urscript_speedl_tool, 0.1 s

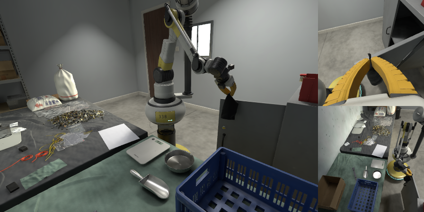R 426 284 923, 52 71 47, 67 0 -74, 1. Camera 565, -2 34 94, 100 6 0

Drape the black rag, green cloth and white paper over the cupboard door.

speedl(in_tool([0.077, -0.040, 0.116, 0.00, 0.00, 0.00]), a=5)
rq_move(244)
